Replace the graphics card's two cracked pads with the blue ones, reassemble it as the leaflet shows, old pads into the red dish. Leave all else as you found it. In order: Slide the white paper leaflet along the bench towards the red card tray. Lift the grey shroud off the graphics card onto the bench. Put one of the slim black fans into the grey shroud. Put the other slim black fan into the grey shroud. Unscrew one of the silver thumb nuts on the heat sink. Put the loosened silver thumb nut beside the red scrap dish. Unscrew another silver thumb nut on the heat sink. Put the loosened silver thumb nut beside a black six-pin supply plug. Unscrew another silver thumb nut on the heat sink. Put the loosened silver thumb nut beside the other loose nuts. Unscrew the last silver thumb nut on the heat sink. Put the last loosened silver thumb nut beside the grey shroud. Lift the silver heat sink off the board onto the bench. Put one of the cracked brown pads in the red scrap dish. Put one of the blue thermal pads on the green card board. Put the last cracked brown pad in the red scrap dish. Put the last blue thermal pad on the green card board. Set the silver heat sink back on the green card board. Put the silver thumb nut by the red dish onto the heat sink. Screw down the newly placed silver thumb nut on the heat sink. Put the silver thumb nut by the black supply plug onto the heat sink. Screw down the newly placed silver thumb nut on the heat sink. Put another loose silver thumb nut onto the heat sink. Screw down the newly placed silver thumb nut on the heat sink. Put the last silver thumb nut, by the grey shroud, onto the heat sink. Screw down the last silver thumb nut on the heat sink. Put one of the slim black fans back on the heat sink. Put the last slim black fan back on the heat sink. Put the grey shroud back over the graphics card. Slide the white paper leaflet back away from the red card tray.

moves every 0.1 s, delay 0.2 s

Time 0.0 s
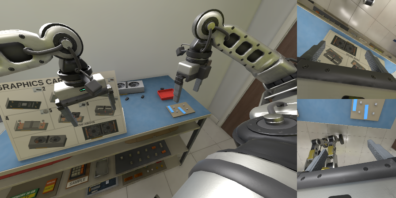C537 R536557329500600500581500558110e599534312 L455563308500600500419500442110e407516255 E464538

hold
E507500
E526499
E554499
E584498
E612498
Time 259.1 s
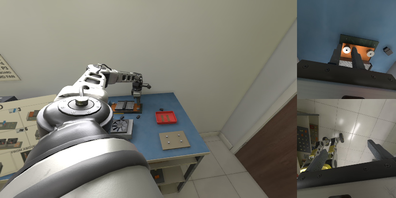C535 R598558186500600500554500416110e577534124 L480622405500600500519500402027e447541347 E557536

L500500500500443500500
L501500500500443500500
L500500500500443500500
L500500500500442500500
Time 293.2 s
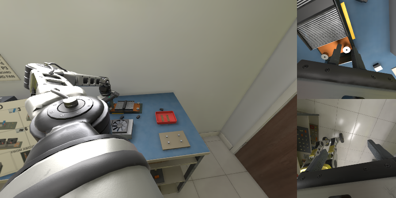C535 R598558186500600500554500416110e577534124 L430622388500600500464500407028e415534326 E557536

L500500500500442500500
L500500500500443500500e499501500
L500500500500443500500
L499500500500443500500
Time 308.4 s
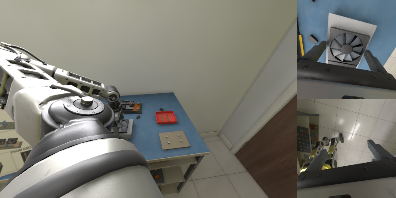C535 R598558186500600500554500416110e577534124 L458616344500600500503500400105e408519313 E557536

L500500500500500500490
L500500500500500500490
L500500500500500500490
hold
hold
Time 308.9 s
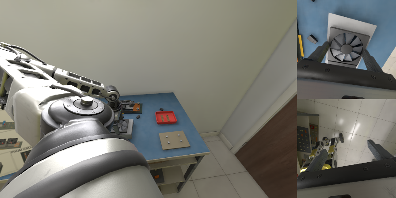C535 R598558186500600500554500416110e577534124 L458616344500600500504500400091e408519313 E557536

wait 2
L500493500
L500487501
L502487508
L504490517e502506505
L507493532500501500500e506511515
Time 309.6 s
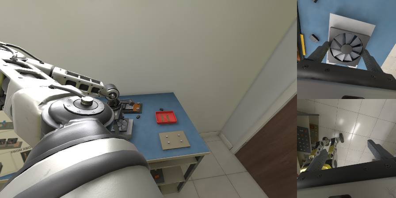C535 R598558186500600500554500416110e577534124 L458613345501600500503500400091e408518311 E557536

L510495546e513513525
L511497553501501501500e519514531
L511499555e521516531
L512500556501501500500e524518531
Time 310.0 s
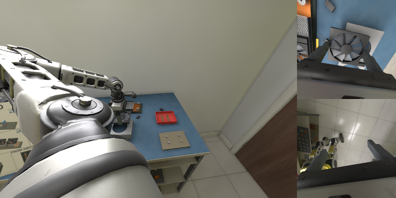C535 R598558186500600500554500416110e577534124 L461609358501600499503499400091e411522318 E557536

L511501555
L511503553
L510506547
L506511530501501501500
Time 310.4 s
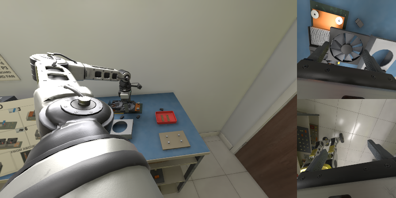C535 R598558186500600500554500416110e577534124 L466609383500600499501499400091e422529331 E557536

L501514513
L499510503
hold
L500500500
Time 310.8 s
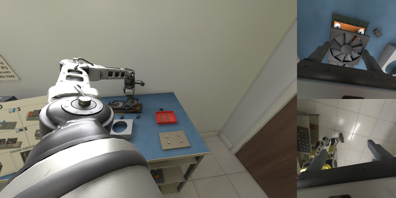C535 R598558186500600500554500416110e577534124 L469614397499600500500500400091e432535340 E557536

hold
L500500500
L500505500500500499500
L500510500
L500510500
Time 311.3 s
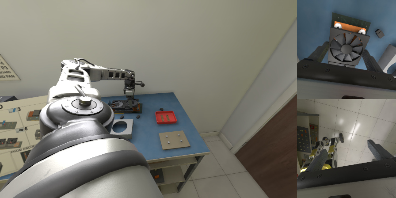C535 R598558186500600500554500416110e577534124 L469615397500600500500500400091e432535340 E557536

L499507500
hold
L500502500
hold
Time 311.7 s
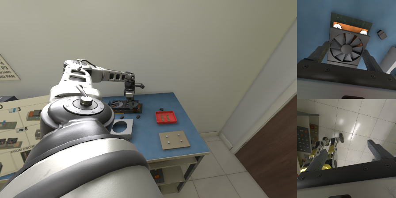C535 R598558186500600500554500416110e577534124 L469618397500600500500500400091e433535340 E557536

hold
L500502500501500500515
hold
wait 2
L500497500
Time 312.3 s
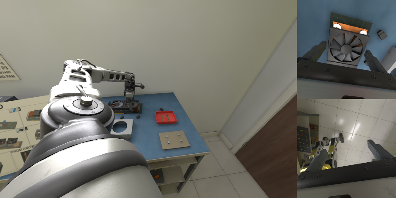C535 R598558186500600500554500416110e577534124 L469618397500600500500500400106e433536340 E557536

L500492500
L498488497500494500500
L495487490500485500500
L490488478500475500482
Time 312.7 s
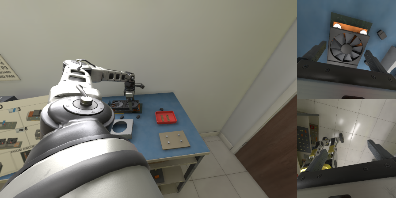C535 R598558186500600500554500416110e577534124 L469616396500600500502500400106e432535339 E557536

L483491463499464500500
L477493452499458500476e466481469
L475496448500456500500e466481464
L476498447500456499485
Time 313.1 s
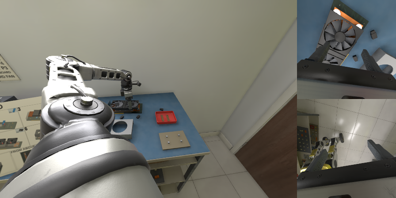C535 R598558186500600500554500416110e577534124 L464612387500600500537500407088e424530333 E557536

L476499446499456499500
L476499447499457500482
L476500450500460500500e483481460
L481500458500467500500
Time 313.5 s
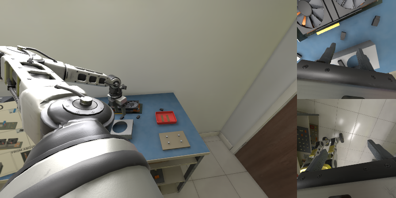C535 R598558186500600500554500416110e577534124 L453611363501600501587500451058e410521317 E557536

L487499471499476499500
L492500484499486500500
L497501494
L500500499499499500500
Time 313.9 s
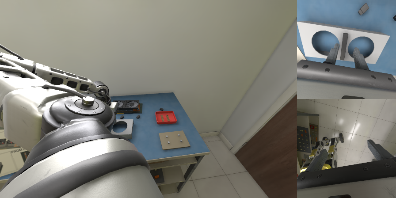C535 R598558186500600500554500416110e577534124 L444610344500600501600500501040e405512301 E557536

L500500500
hold
L500505500
L499514501
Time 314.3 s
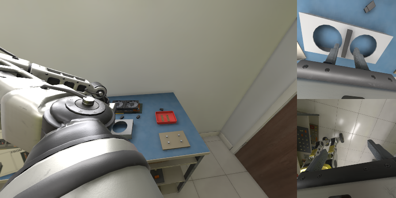C535 R598558186500600500554500416110e577534124 L444610344500600500600500504040e405512301 E557536

L498517501
L499512501500501500500
L500506500
hold
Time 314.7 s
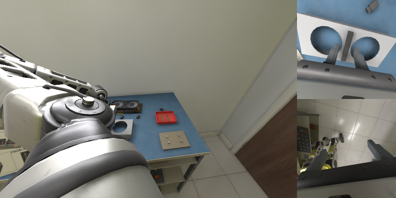C535 R598558186500600500554500416110e577534124 L444616344500600500600500504040e406514304 E557536

hold
L500500500500500500460
hold
hold
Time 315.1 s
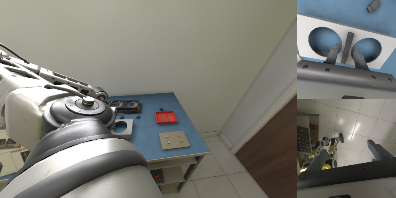C535 R598558186500600500554500416110e577534124 L444617344500600500600500503037e406514305 E557536

hold
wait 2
L500496500
L500491501e498499494
L501484504e497498492
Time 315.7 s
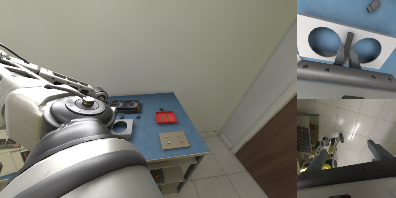C535 R598558186500600500554500416110e577534124 L444617344500600500600500503013e406514305 E557536

L503479509e499497495
L505476526e502502506
L508477543
L512482553500501500500
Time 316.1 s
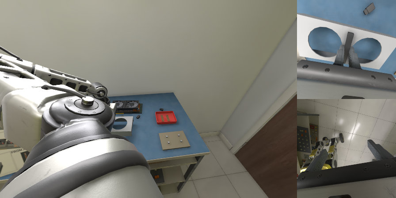C535 R598558186500600500554500416110e577534124 L444609347500600500600500503013e405514304 E557536

L513487557
L512490559
L512493559501501501500
L512496557
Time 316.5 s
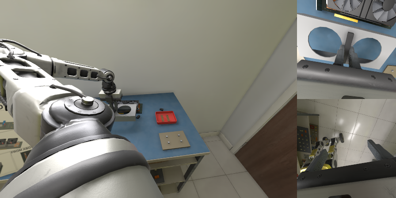C535 R598558186500600500554500416110e577534124 L449602371500600500600500502013e412520319 E557536

L511499552501501500500
L506507534
L502513515
L500509505501500501500
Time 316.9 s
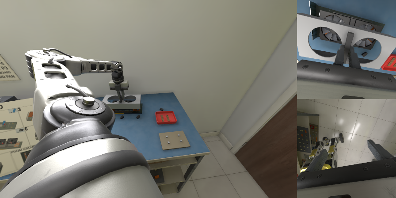C535 R598558186500600500554500416110e577534124 L455600394501600499600499501013e423528333 E557536

hold
hold
hold
L499508499
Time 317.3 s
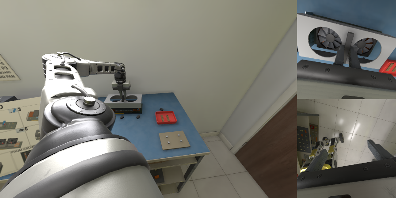C535 R598558186500600500554500416110e577534124 L455604397500600500600500500013e425529334 E557536

L499517499
L500521500
L501520500
L500516500
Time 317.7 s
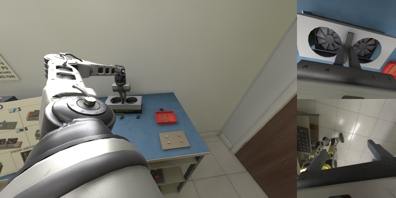C535 R598558186500600500554500416110e577534124 L455609396500600500600500501013e425529335 E557536

L500512500
L500508500
L500505500
hold
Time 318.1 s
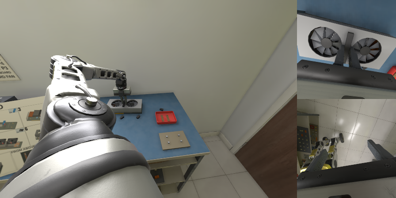C535 R598558186500600500554500416110e577534124 L455615397500600500600500501013e428531336 E557536

hold
hold
L500500500500500500500
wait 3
L500501501500500500527
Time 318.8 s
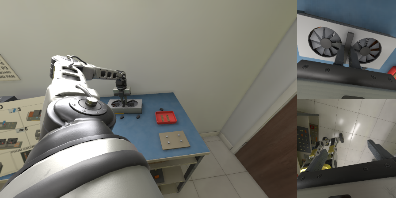C535 R598558186500600500554500416110e577534124 L455615397500600500600500501013e427531336 E557536

hold
hold
hold
L500498499
L500493499
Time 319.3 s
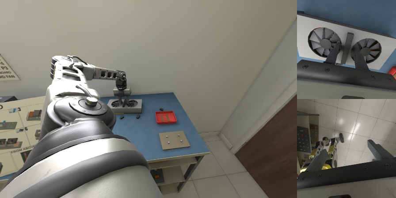C535 R598558186500600500554500416110e577534124 L455616397500600500600500501040e428531337 E557536

L498487498499503500500
L495483494498508499500
L489478487496514498500
L478471477493521497500
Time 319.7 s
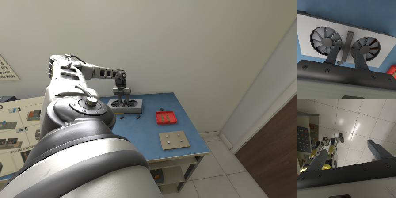C535 R598558186500600500554500416110e577534124 L454613396500600500600500499040e427530336 E557536

L471466469491525494506
L467465464490527492500
L465465462490528491500e478488472
L465465461490527490500e480491472
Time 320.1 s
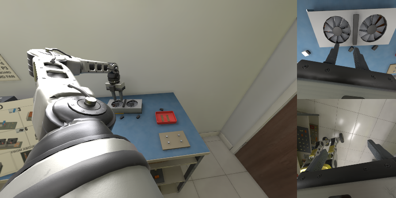C535 R598558186500600500554500416110e577534124 L444599385505599488593491465046e417522325 E557536

L464466461490526489510e483491473
L464466461490526488500e486492475
L464467461491526487500e489491477
L466468462491524486500e495482479
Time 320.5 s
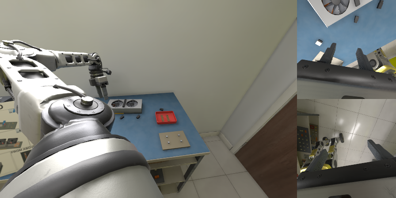C535 R598558186500600500554500416110e577534124 L428583368511595471569471434056e408518313 E557536

L470471467492520488500e501476486
L478479477495515491500e504478492
L487488486497509494500e504485496
L494495494498504497500
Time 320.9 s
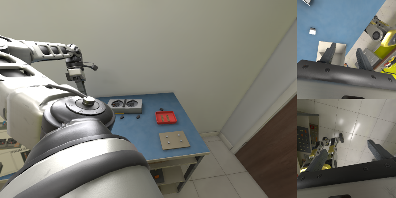C535 R598558186500600500554500416110e577534124 L415571354516589457540454421056e407511306 E557536

hold
hold
L491501495e501494497
L481502490500499501500e502490494
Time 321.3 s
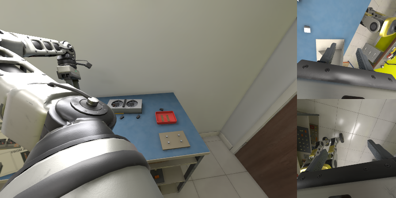C535 R598558186500600500554500416110e577534124 L412568350518586453530450419056e408508305 E557536

L477502488e503489494
L477502489e503491496
L477502490e501495496
L477502490
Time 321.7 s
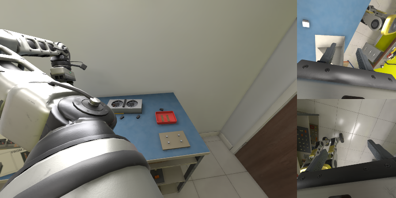C535 R598558186500600500554500416110e577534124 L405569347517587453531450419056e409504304 E557536

L478502490e500499498
L478501490e502496500
L480501492e501499500
L483501493
